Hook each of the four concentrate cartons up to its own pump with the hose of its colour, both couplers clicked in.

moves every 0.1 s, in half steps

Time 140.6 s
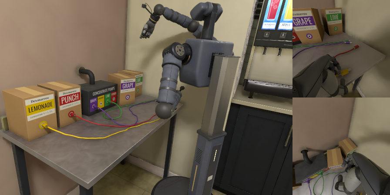C518 R490495590458584465483530594015t516525606i517568608m506543574r490540566l478539560e588466612 L559622577536584541575500433018t517478607i517433608m506456573r490460566l478461559e530584465

L500500500t501498500i500499500m500500501r501500500
Lt500500501
L501502503t500501501r500500501
L498512518494502504500
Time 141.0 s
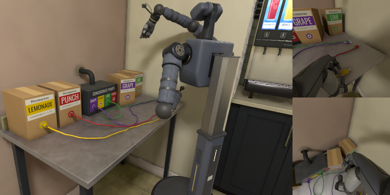C518 R490495590458584465483530594015t516525606i517568608m506543574r490540566l478539560e588466612 L559623577536584541575500433016t517475607i517432608m506456574r491460566l478461559e531585465

L495522534489504509500
L496526530490504509500
L499526516t500496500i500504500
L501526504497500501500t500495500i500505500
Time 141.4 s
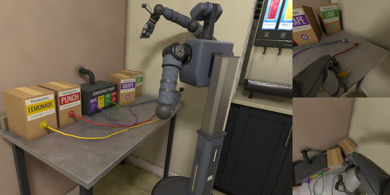C518 R490495590458584465483530594015t516525606i517568608m506543574r490540566l478539560e588466612 L558628583532588535573500432014t517474607i517433608m506456574r490460566l478461559e532589473

L501524498i500505500
L499516497i500505500
Lt500503500i501505500
Lt500502500i500501500
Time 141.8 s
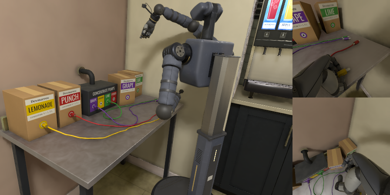C518 R490495589458584465483530594015t516525606i517568608m506543574r490540566l478539560e588466612 L558631582532588534573500432009t518471607i518438608m506457574r490460566l478461559e532589473

Lt501492496i502509495m500500499r500500498l501500499
Lt502481491i503516490m500500497r500500497l501499497
Lt502476487i504521486m500500497r500500497
Lt502479489i503519489m500500497r500500497l501500497
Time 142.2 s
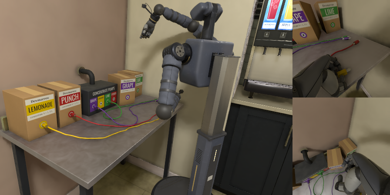C518 R490495590458584465483530594015t516525606i517568608m506543574r490540566l478539560e588466612 L558631582532588534573500432006t518469605i520440607m506457571r490460564l479460557e532589473

Lt502479489i502520488m500500497r500500497l500500498
L500500500t503478488i504521487m500500497r500500497l500500498
L500490500m500500497r500500497l500500498
L497476501500496500500m500500497r500500497l500499498e499500502
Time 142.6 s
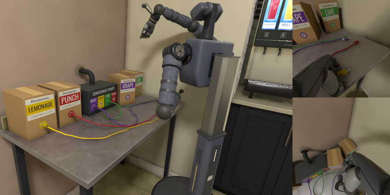C518 R490495590458584465483530594015t516525606i517568608m506543574r490540566l478539560e588466612 L558630582532588534573500432005t518468606i518440608m506456567r490460560l479460554e532589473

L490458505502488501500t502480488i504520487m500500497l500499498
L480448508501482498500t502484491i504516490m500500497r500499497l500499498
L459444516501474498500t501488494i502513493m500500497l500499498
L435446522501468496500m500499498
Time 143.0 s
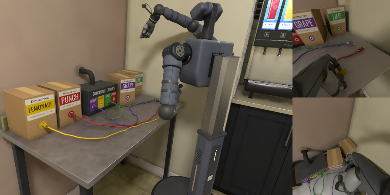C518 R490495590458584465483530594015t516525606i517568608m506543574r490540566l478539560e588466612 L552620584528588539582499442005t518468606i518440608m506456564r491459557l478459551e536590474

L419452527501466496500t501488493r499498499l500499499e509516535
L411458527501466496500t501487492i503514491m500499500e500516542
L408460524501468496500t501486492i503515491e498516544
L407460519499468496500r500499500e497514546
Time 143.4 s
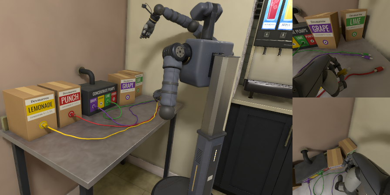C518 R490495590458584465483530594015t516525606i517568608m506543574r490540566l478539560e588466612 L533610590520587546593497464005t518467606i520440608m506455563r490458556l478458550e537593482

L408460511499468496500t501485492i501516490e488512549
L408458505499468497500e467508548
L408456496497466497500t502484490i500517488e456506548
L409452488497466497500t502483490e465504547
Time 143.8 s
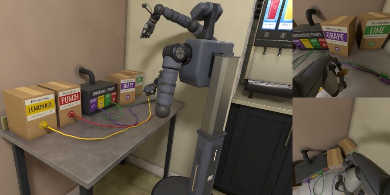C518 R490495590458584465483530594015t516525606i517568608m506543574r490540566l478539560e588466612 L515602591513587548599494485005t518467606i521440608m506455563r490457556l478458550e531595493

L411452476495466496500i502518488e474504544
L416452467492466497500t502481488i503520486e476502545
L419452460492466497500t503479487i504521485e475500542
L420456456493466496500e472496539
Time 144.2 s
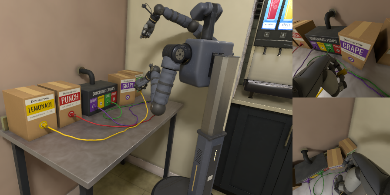C518 R490495590458584465483530594015t516525606i517568608m506543574r490540566l478539560e588466612 L496592586503588547599491511005t518467606i518440608m506455563r490457556l478458550e525595502

L422464450493466496500e470494532
L423472446493466496500e490498535
L428484446495464496500e521506543
L432496445495464496500e536506544
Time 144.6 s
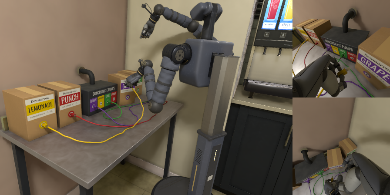C518 R490495590458584465483530594015t516525606i517568608m506543574r490540566l478539560e588466612 L478585574495590543592488536005t518468607i518440608m506455563r490457556l478458550e524595510

L436510445497464497500e522502522
L438524445497464497500
L438538445498464499500
L440550448499462502500
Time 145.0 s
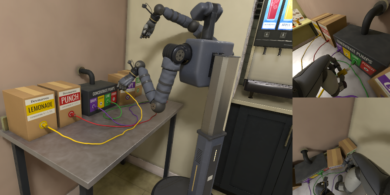C518 R490495590458584465483530594015t516525606i517568608m506543574r490540566l478539560e588466612 L462589561486591538577486562005t518468607i518440608m506455563r490457556l478458550e527596512

L445562452499462502500
L448570455501464503500e516502484
L451576458501466503500e513502486
L453576463501468503500e510502495
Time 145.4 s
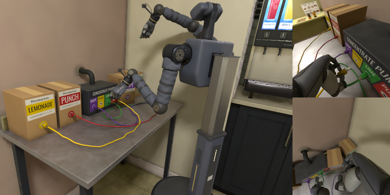C518 R490495590458584465483530594015t516525606i517568608m506543574r490540566l478539560e588466612 L450604551475591534557486581005t518468607i518440608m506455563r490457556l478458550e530596509

L458564473501474504500e502500501
L467546485501482504500e490498492
L481524494499490502500e484498486
L494508498e484498486
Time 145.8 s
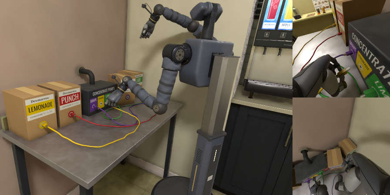C518 R490495590458584465483530594015t516525606i517568608m506543574r490540566l478539560e588466612 L442615546469590530545486588005t518468607i518440608m506455563r490457556l478458550e529596507

Le492498491
hold
hold
Lt502479486
L500500500
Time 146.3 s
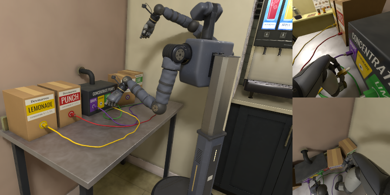C518 R490495590458584465483530594015t516525606i517568608m506543574r490540566l478539560e588466612 L442615546469590530545486588005t518468607i518440608m506455563r490457556l478458550e528596506

L493502502498506493500
L485504506494512487500
L480504510489516482500
L475504511488518479500
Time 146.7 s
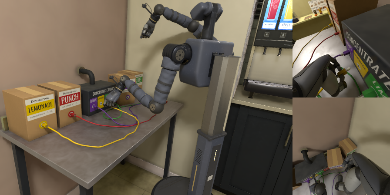C518 R490495590458584465483530594015t516525606i517568608m506543574r490540566l478539560e588466612 L440616547479594528550486585005t518467607i518440608m506455563r490457556l478458550e522595508

L475504511489516483500
L479502512491510489500
L482500511496504492500
L484498509
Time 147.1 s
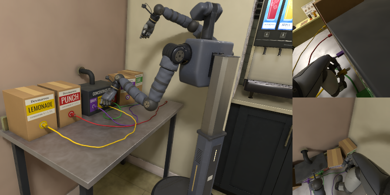C518 R490495590458584465483530594015t516525606i517568608m506543574r490540566l478539560e588466612 L436617549490597523556486582005t518467607i518440608m506455563r490457556l478458550e514593511

L486498510500498500500
L486500510499496502500
L487500508500496500500
L489498509500496500500
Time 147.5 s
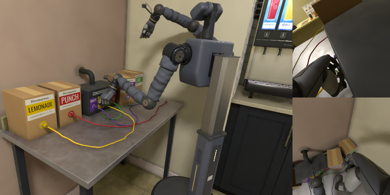C518 R490495590458584465483530594015t516525606i517568608m506543574r490540566l478539560e588466612 L433617551490597523554486583005t518467607i518440608m506455563r490457556l478458550e512592514

L489500507
hold
hold
hold
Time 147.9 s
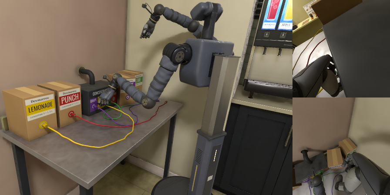C518 R491495590458584465482530594015t516525606i517568608m506543574r490540566l478539560e588466612 L432617552490597522553486584005t518467607i518440608m506455563r490457556l478458550e511591515

L488498511500496500500
L479498518500492500500
L476498519500492500500
L482500515
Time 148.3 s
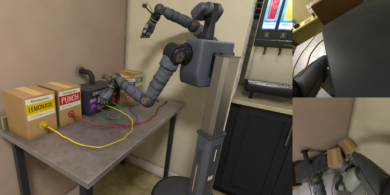C518 R491495589458584465482530594015t516525606i517568608m506543574r490540566l478539560e588466612 L430617553489597521549486586005t516467606i518439608m506455563r490457556l478458550e509590518

hold
hold
L494500504t504484490i504518489
L501500498t501494497i501507497
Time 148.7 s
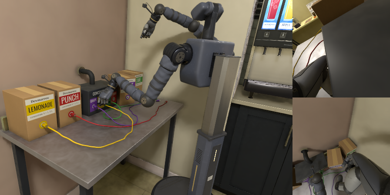C518 R491495589458584465482530594015t516525606i517568608m506543574r490540566l478539560e588466612 L430617553489597521548486587005t515467606i518439609m506455563r490457556l478458550e509590518

L503500499t500501500i500499500
L504500499t500502500i500498500
L507502498503500503500t500504501i500497500
L510502497506498508500t500505500i500496500e515510482
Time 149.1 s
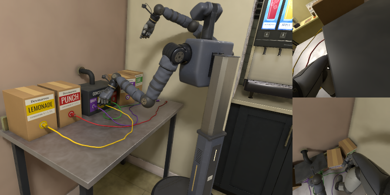C518 R490495590458584465483530594015t516525606i517568608m506543574r490540566l478539560e588466612 L431617553488597522549486586008t515469607i518437609m506455563r490457556l478458550e511591517

L518502491511496518500t500506501i499493499m500501505r500502504l500502504e535516465
L524502485514496526500t501504500m500502507r500501504l500501503e547518448
L522500486511496518500i499498499m500502507r500502507l501502505e531512453
L513498494504498508500m500500506l501501502e508504471
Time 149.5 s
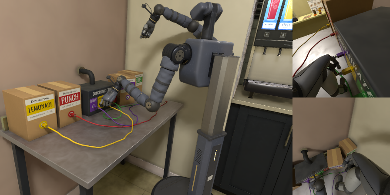C518 R490495590458584465483530594015t516525606i517568608m506543574r490540566l478539560e588466612 L434617551474592530548486586016t516475607i517430608m506457569r490459561l478460554e518594508

Li500501500m500499504r500500503l500500502
Lt501500500m500499503r500500502l500500502
Lr500500502
L500500500l500500502
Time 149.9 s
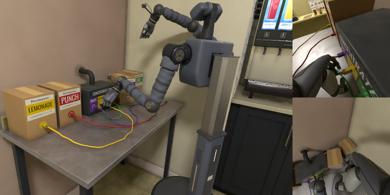C518 R490495590458584465483530594015t516525606i517568608m506543574r490540566l478539560e588466612 L435617551473592530548486587016t517475607i517431608m506456574r490460565l478460557e518594507

L503496499500502500500r500500501l500500502
L511478498500508500500r500500501
L524462498500516500500l501500501
L547468510499526502500
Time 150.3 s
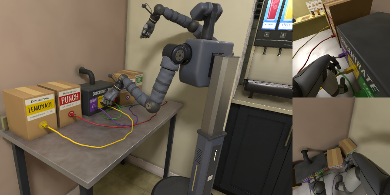C518 R490495590458584465483530594015t516525606i517568608m506543574r490540566l478539560e588466612 L437612550475592531553486583016t517475607i517431608m506456574r490460566l478460559e518594505

L569484526499532502500e534506463
L584496539499532502500e539506467
L587502549501532503500e537504472
L588506553501530504500e523502470
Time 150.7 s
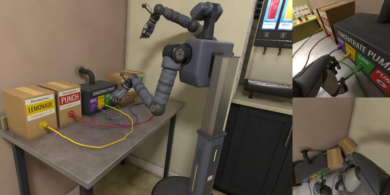C518 R490495590458584465482530594015t516525606i517568608m506543574r490540566l478539560e588466612 L452610557480591535570488571016t517475607i517431608m506456574r490460566l479460559e526595498

L587508555499530504500e512498472
L587508555499528502500e514500484
L586508557501528503500e523502495
L586508557501528503500e514502496
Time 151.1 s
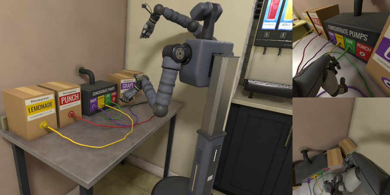C518 R490495590458584465483530594015t516525606i517568608m506543574r490540566l478539560e588466612 L471612569486591539584490554016t517475607i517431608m506456574r490460566l479460559e530595494

L586506557501528503500e495498496
L586506557501528503500e495500503
L584508556501528503500e507504511
L586508559501528503500e511504517
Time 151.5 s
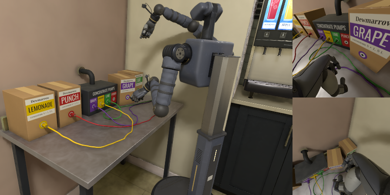C518 R490495590458584465483530594015t516525606i517568608m506543574r490540566l478539560e588466612 L490614582492591542593493535016t517475607i517431608m506456574r490460566l479460559e530595495

L586508559501528503500e489502520
L586508557501528503500e488502523
L585508554503528503500e504504527
L586508557503528503500e515504530
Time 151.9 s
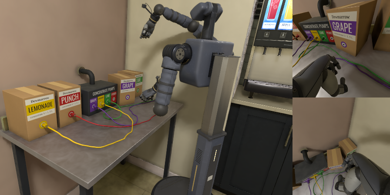C518 R490495590458584465483530594015t516525606i517568608m506543574r490540566l478539560e588466612 L510615594498590543599495514016t517475607i517431608m506456574r490460566l479460559e530596501

L586508557501528503500e518504534
L586506557502528501500e519504536
L586506557504528501500e519504536
L584508556503528503500e519502538
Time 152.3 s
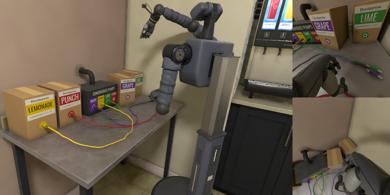C518 R490495590458584465483530594015t516525606i517568608m506543574r490540566l478539560e588466612 L531617608507589545600497491016t517475607i517431608m506456574r490460566l479460559e534597509

L584510556501528503500e520500541
L584510556504528501500e520498541
L583514554504528501500e519496538
L566516543502522501500e514496532
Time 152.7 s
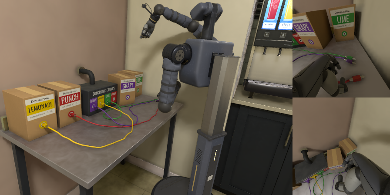C518 R490495590458584465483530594015t516525606i517568608m506543574r490540566l478539560e588466612 L548619619513589544596499473016t517475607i517431608m506456574r490460566l479460559e539597518

L545518530502514501500
L523512514502508501500
L509504505
hold
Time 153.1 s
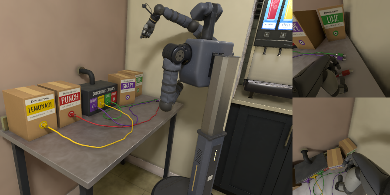C518 R490495590458584465483530594015t516525606i517568608m506543574r490540566l478539560e588466612 L556623625516588544593501464016t517475607i517431608m506456574r490460566l479460559e541596521

L500500500501500498500
hold
hold
L494512513500506500500
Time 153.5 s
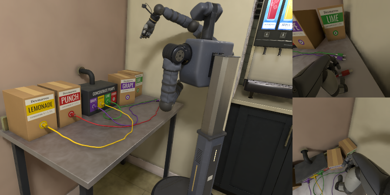C518 R490495590458584465483530594015t516525606i517568608m506543574r490540566l478539560e588466612 L556623625517588544593500463016t517475607i517431608m506456574r490460566l479460559e541596521

L489526526500510500500
L490530522
L495526509500502500500t500496500i500504500
L499524502t500495500i500505500
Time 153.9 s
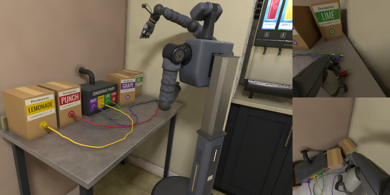C518 R490495590458584465483530594015t516525606i517568608m506543574r490540566l478539560e588466612 L555628629519588543591500459015t517474607i517432608m506456574r490460566l479460559e539596523

L501524498i500505500
L501514498i500505500
Lt500499500i500505500
L500502500t500503500i500503500
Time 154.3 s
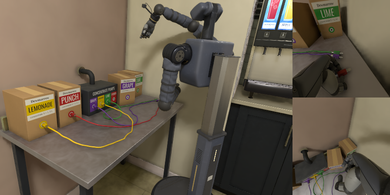C518 R490495590458584465483530594015t516525606i517568608m506543574r490540566l478539560e588466612 L555631629519588543591500459009t517470607i518438608m506456574r490460566l479460559e539596523

Lt501494497i502508496m500500499r500500499l500500499
Lt502484492i503515491m500500497r500500497l500500497
Lt502477487i504519486m500500497
Lt502479488i504518488m500500497r500500497l501500498
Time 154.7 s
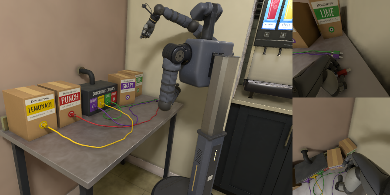C518 R490495590458584465483530594015t516525606i517568608m506543574r490540566l478539560e588466612 L555631629519588543591500459006t518469606i518441606m506456571r490460564l479460557e539596523

Lt502479489i503518491m500500497r500500497l501499498
Lt502484492i502514494m500500497l501499498
Lt501488494i501511496m500500497r500500497l500500498
Lt502490495i500509497m500500497l500500498
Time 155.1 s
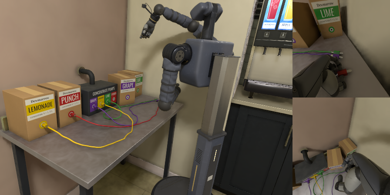C518 R490495590458584465483530594015t516525606i517568608m506543574r490540566l478539560e588466612 L555631629519588543591500459005t517468607i521441607m506456567r490460561l479460554e539596523

Li499509496m500500497r500499497l500500498
Lm500500497l500499498
L500500500t502490494m500499498r500499498
L500488500r499499498l500499499
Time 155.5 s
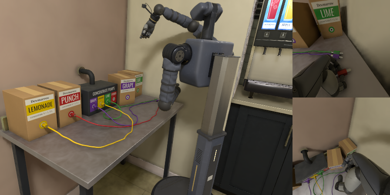C518 R490495590458584465483530594015t516525606i517568608m506543574r490540566l478539560e588466612 L555631629519588543591500459005t518468607i518440607m506456563r490459558l479459552e539596523

L500472500500498500500m500499499l500499499e497498508
L496454501501490498500e495496515
L487438500499482496500r500499499e487494525
L472422501501476490500e476492534
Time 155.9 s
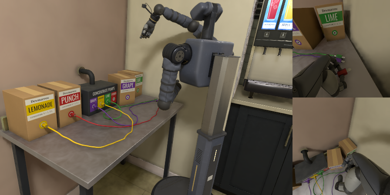C518 R490495590458584465482530594015t516525606i517568608m506543574r490540566l478539560e588466612 L553622629517588544594499466006t518468607i518440607m506455562r490458556l478458551e537595526

L458414500503472486500t501489493i502510495e473490537
L442414497502470482500t501486492i502513494r500499500e482490528
L433418492503470480500t502484490i503515492e493492521
L427426484503470480500t502482489i503516491e494496513
